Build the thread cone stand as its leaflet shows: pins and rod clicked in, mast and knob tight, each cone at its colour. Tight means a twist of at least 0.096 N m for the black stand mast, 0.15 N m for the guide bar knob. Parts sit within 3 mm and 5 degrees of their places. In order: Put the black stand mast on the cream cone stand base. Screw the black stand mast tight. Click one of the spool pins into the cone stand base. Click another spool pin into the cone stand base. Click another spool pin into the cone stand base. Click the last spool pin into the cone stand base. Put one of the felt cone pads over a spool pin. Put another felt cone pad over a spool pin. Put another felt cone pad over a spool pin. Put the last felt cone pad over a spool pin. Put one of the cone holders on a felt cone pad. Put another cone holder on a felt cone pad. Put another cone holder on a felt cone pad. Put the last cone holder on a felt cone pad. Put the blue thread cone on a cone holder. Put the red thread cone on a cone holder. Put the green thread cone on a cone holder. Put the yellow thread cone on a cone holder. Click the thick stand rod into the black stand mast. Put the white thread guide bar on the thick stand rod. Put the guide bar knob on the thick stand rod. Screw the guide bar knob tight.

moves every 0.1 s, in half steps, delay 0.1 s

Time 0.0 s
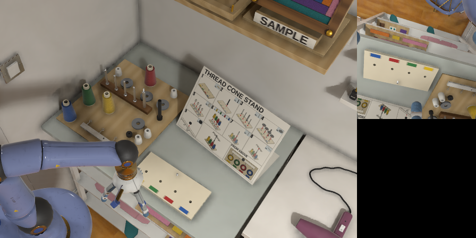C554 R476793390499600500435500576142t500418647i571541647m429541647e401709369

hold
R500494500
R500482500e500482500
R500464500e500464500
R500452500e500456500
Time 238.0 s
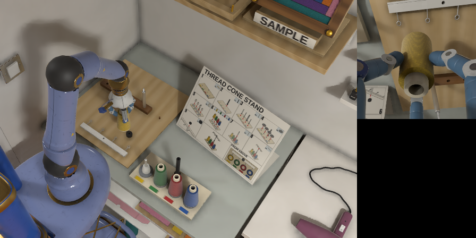C554 R463812482500600501470499595039t500473646i523513646m475515646e437695430

R551472408
R551474408498502499500i488494496m512492495
R551476408498504499500
R551478413
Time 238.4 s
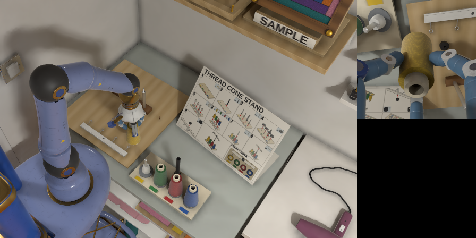C554 R474806462500600501472499596039t500473646i523513646m475515646e429692419

R546484420
R537492435496502498500
R527498451
R517504470
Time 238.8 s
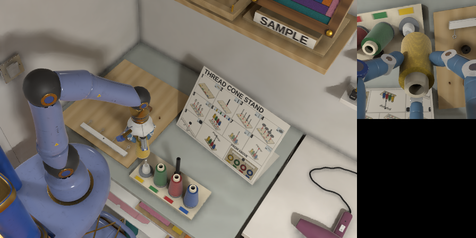C554 R483804446500600501474499597039t500473646i523513646m475514646e426692415

R508506486
R504504495
hold
R500498500500502500500
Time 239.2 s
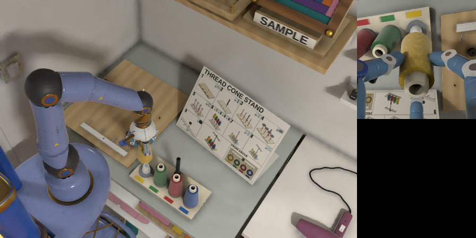C554 R484805443500600500474500597039t500473646i523513646m475514646e427692415

R500498500
R502500501
R503510499
R504518500502500501500
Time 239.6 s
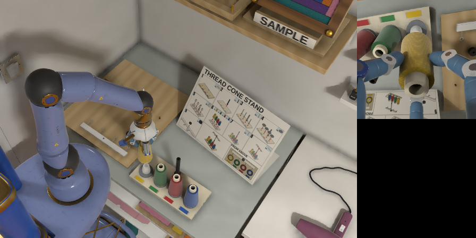C554 R484805443500600500475500597039t500473646i523513646m475514646e427692415

R503524499
R500528500
R499538502
R499552502
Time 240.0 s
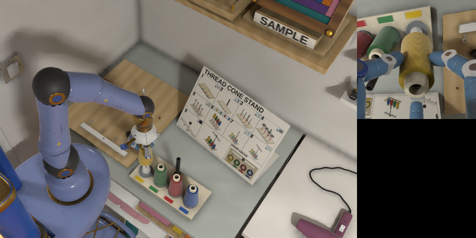C554 R485811443499600501475499597039t500473646i523513646m475514646e431692416

R502560501
R500560500502500501500
R499554502
R499544502
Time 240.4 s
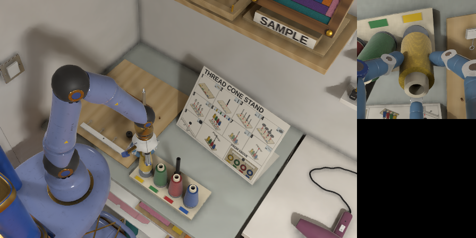C554 R485822444499600501475499597039t500473646i523513646m475514646e442694421

R500532500
R500520500
R500510500
hold
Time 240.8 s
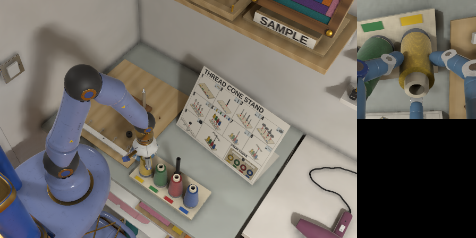C554 R485830444499600501475499597039t500473646i523513646m475514646e449697424

hold
R501500498
R499500497
hold
R499498497
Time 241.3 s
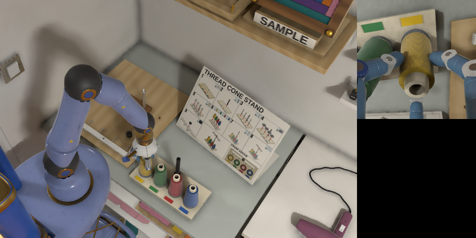C554 R485830444499600501475499597039t500473646i523513646m475514646e449697424

hold
hold
hold
R502500501500496500500t500505499i494496498m506496498
R500500500500492500500t500499500i499500500m501500500
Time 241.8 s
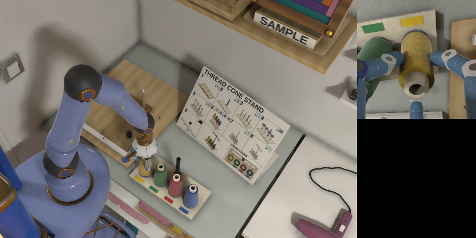C554 R485830443499600501475498597039t500473646i523513646m475514646e449697424

R500498500500492500500i501501500m499500500
R500498500500494500500t500499500i501501500m499501500
Rt500498500i502501500m498501500
R500494500t500497500i502501500m498501500
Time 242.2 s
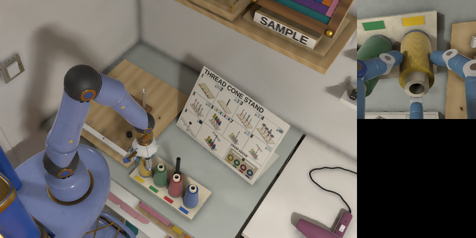C554 R485830443499600501470499595042t500471647i524514647m474515647e449697424

R500476500t500493500i506503500m495503500
R500456500m496502500
R498444499
R498442504
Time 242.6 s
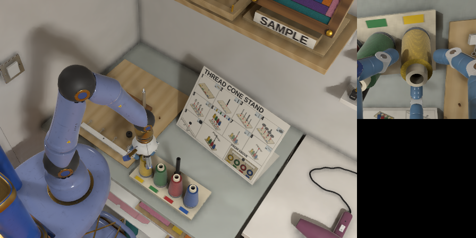C554 R485825443499600501470498595053t500465647i529517647m470518647e444695422

R497448527500498500500
R497458555
R495466580499496502500
R494472599
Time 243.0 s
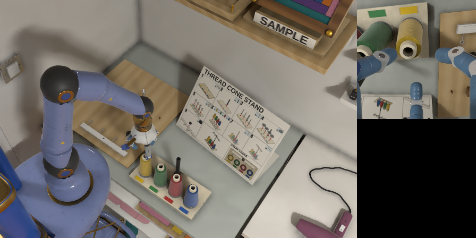C554 R484814449500600501469499595056t500464647i531518647m469518647e435693419

R494476608500498500500
R494480610501496498500
R494484610
R494488610502498501500
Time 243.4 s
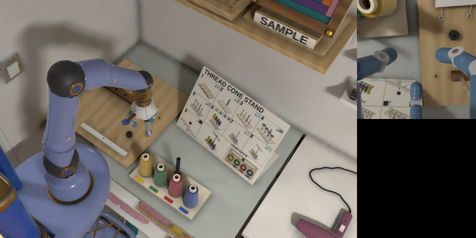C554 R483808471500600500467500594056t500464647i531518647m469518647e439694426

R493490612502496501500
R492492609
R492494609503498499500
R494496608503496499500
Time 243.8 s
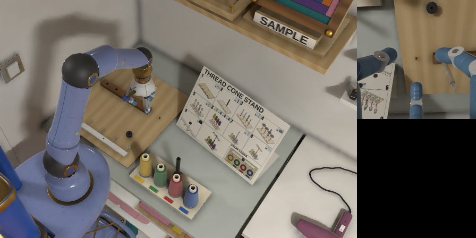C554 R482806493500600500465500594056t500464647i531518647m469518647e446699437

R497502602
R495508591
R496512568501498498500
R498516540
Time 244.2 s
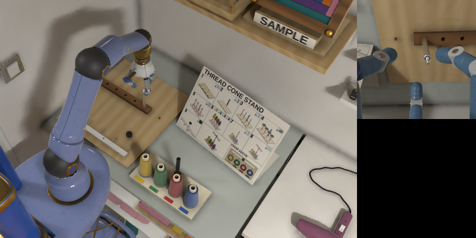C554 R480806515500600500463500593056t500464647i531518647m469518647e451707451

R501510520
hold
R501500498
hold
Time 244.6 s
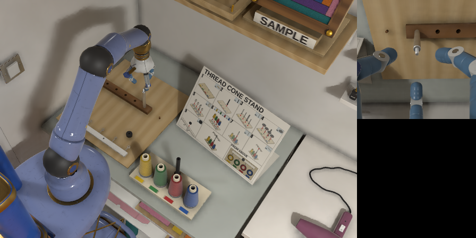C554 R480808524501600499462501593056t500464647i531518647m469518647e452710456

R500502500t500503500i497498500m503498500
R500512500t500509500i492495500m508496500
R500524500502500501500t500513500i489494500m511494500
R500530500t500504499i498499499m503498499
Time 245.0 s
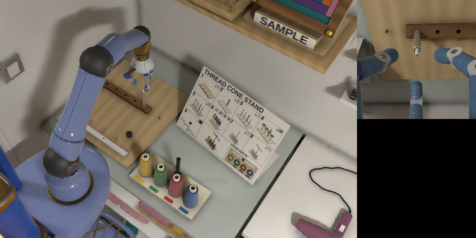C554 R480809523501600500462500593049t500467647i528516647m471516647e453711456

R500530500t500505498i493496497m507496497
R500530500t500503500i497498500m502499500
R500530500m503498501
R500530500t500503501i498499501m502499501
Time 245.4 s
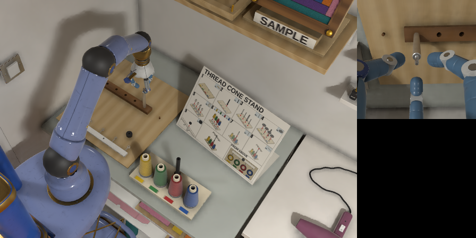C554 R480816523500600501462500593031t500476646i520512645m479512645e454713458

R500530500t500502499i496498499m503498499
R498532499t500507497i491495496m508495496
R498532499t500500501i500500501m501500500
R500530500t500498501i503502501
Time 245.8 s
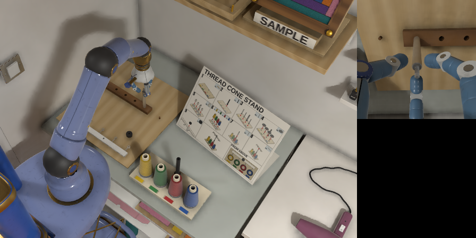C554 R480823523500600500462500592023t500480645i516509645m483510645e455715460

R500530500
R500528500m498501501
R500524500
R500516500
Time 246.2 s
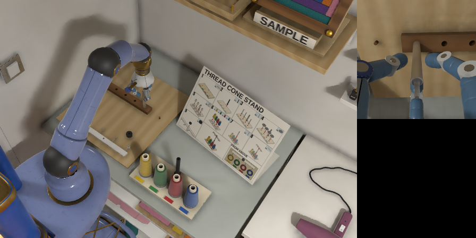C554 R480829523500600500462500593027t500478646i519511646m482511646e457718462

hold
hold
hold
Rt500504500i496498500m504498500
hold
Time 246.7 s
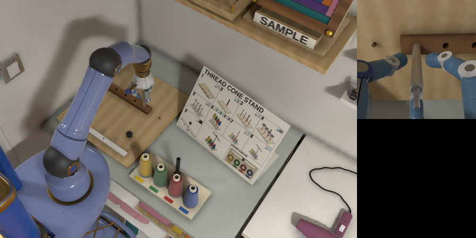C554 R480832523500600501462500593027t500478646i519511646m482511646e457719463

R500500500t500504500i496498500m504497500
Rt500504500i496497500m504497500
Rt500504500i496497500m504497500
Rt500504500i496497500m504498500
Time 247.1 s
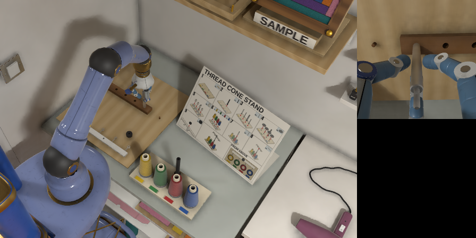C554 R480832523500600501462500593017t500483646i515509647m486508647e457719463

Rt500504500i496498500m505498500
Rt500501500i499500500m501499500
Rt500506497i492495495m508495495
Rt500511493i484491489m516491489
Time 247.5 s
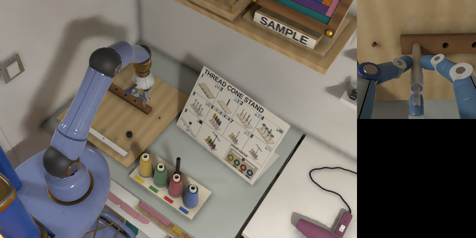C554 R480832523500600501462500593011t500486647i512507647m488507647e457719463

Rt500515491i480488486m520489486
Ri481489487
Ri481490488m518489488
hold
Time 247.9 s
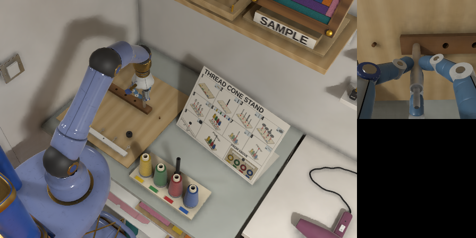C554 R480832523500600501462500593008t500488645i511505646m490506646e457719463

Rt500514493
hold
hold
hold
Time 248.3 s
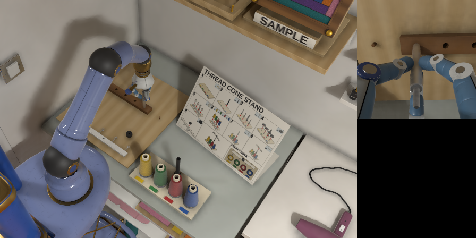C554 R480832523500600501462500593008t500488646i511505646m491506646e457719463

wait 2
R500490500
R500476500
R501462492
R507456479499498502500
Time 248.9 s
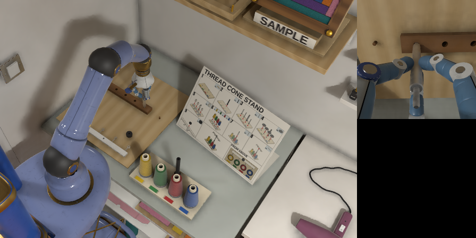C554 R480829524500600501462500593008t500488646i511505646m491506646e457718462

R517450459
R527448435
R534450417i480491487m517488488
R538454408
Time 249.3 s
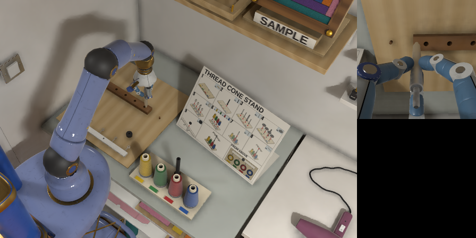C554 R483819515500600501461499592008t500488646i511505646m491506646e455710453

R540456404498498499500
R540458402
R540460402
R540464402499498502500
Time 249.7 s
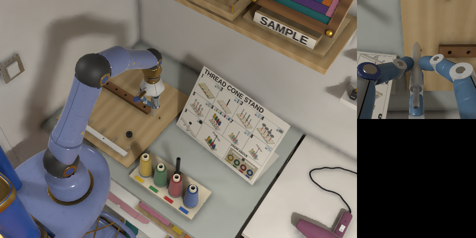C554 R492809495500600501460499592008t500488646i511505646m490506646e452702438

R540466402
R541466400
R541468400498498499500
R541470400
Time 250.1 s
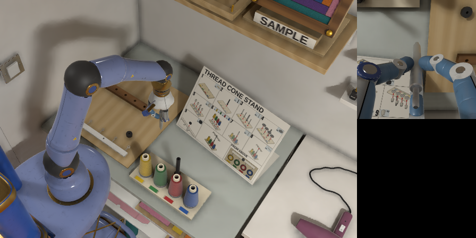C554 R500802473500600502460498591008t500488646i511505646m490506646e448697427

R540472402
R539476406497500501500i480492488m516487488
R534484417
R527492433
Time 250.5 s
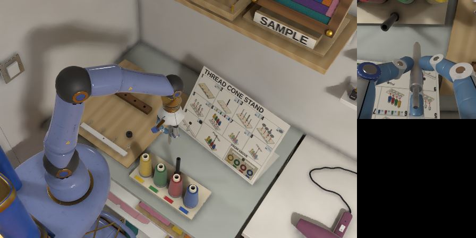C554 R509796452500600502459498591008t500488646i511506646m490506646e444695420

R518498456498498499500
R510504476
R506506490
hold
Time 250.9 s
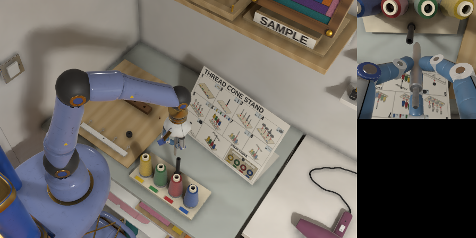C554 R513795442499600501458499591008t500488646i511506646m490505646e445695418

R500500500
hold
hold
R502500501498500499500
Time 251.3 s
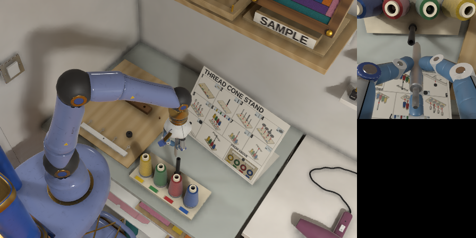C554 R513796441500600501458499591008t500488646i511506646m490505646e445695418

R507502499
R510504498496500500500
R508506497
R507508499
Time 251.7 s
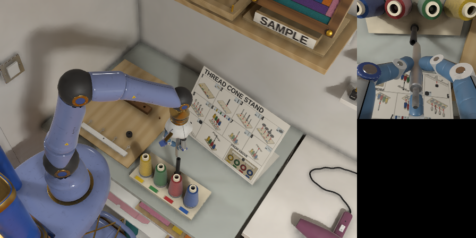C554 R515796441500600499458501591008t500488646i511506646m490505646e447695418

R505508498498500499500
R505508498
R503508499
R500510500
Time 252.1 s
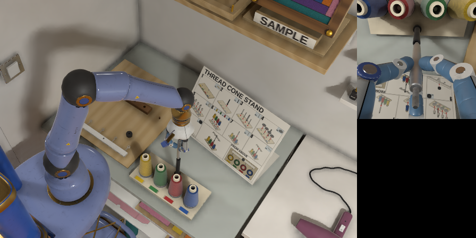C554 R516798441500600497458502591008t500488646i511506646m490505646e449696419

R498512499
R500510500
R500510500
R500510500
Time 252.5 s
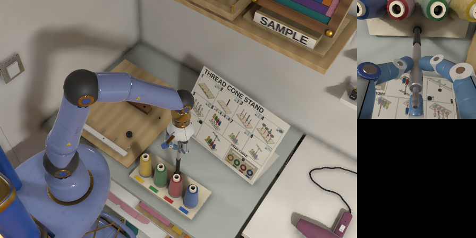C554 R516800441500600497458502591008t500488646i511506646m490505646e450697419

R500510500
R500510500
R500510500
R500512500t500515492i481491489m517489489
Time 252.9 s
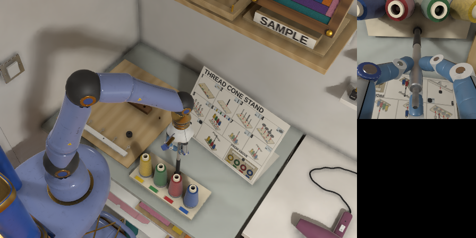C554 R516803441500600497458502591008t500488646i510506646m490505646e451697420

R500514500
R500518500
R502500501500500500500
R500500500t500514493i482489488m518490488
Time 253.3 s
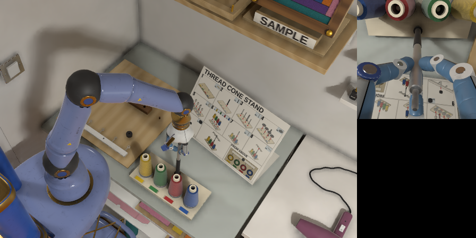C554 R516803441500600498458502591008t500488645i510506646m490505645e451697420

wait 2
R500502500
hold
Rt500514492i482491488m517490488
Rt500509496i485492492m514492492
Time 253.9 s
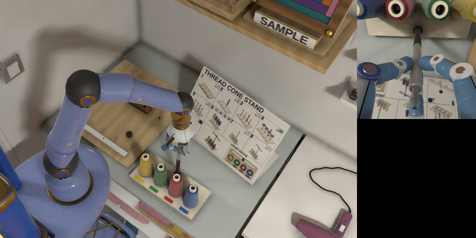C554 R516803441501600498458502591008t500488646i511506646m490506646e451697420

Rt500489504i504503503m494503503
Rt500460508i534520508m467519508
Rt500444504i554532502m453528505
Rt500451498i547527499m450529498
Rt500470494i530518494m466520494
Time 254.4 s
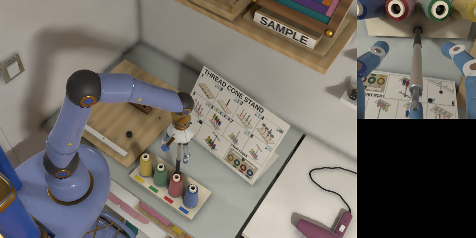C554 R516803441500600498458502591074t500451654i539522654m464521654e451697420

Rt500483495i515509495m481511494
hold
Rt500497499
R498486499t500514499i497498499m504498499
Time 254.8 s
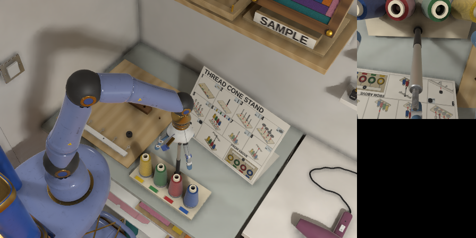C554 R516803441500600498458502591142t500419647i570540647m430540647e451697420

R498466499i491495500m510495500
R498444499t500512499i491494499m510494499
R500426500499500502500t500506500i491495500m509494500
R497428501t500504500i491495500m510494500
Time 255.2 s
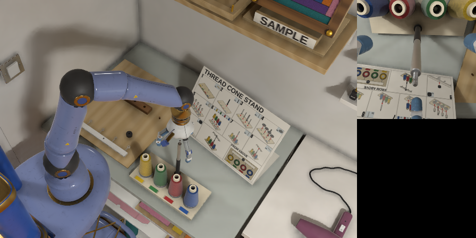C554 R516794441501600498458502591121t500434646i561535647m440535647e447696419

R492448503t500504500i490494500m510494500
R475476513t500504500i491495500m510494500
R453500526t500506500i491495500m510494500
R429520536502502501500t500507500i490494500m510494500
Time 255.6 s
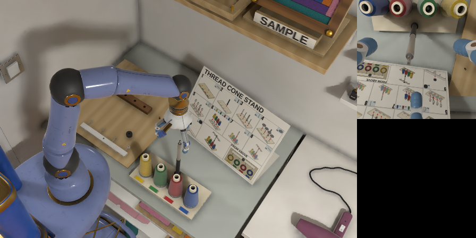C554 R512785443500600497458502591100t500439647i550529647m452528647e441694418

R418536542t500508500i490494500m510494498
R414544545t500508500i490494496m510494493
R414548547t500508500i490494491m510494490
R414552545t500508500i490494488m511494489
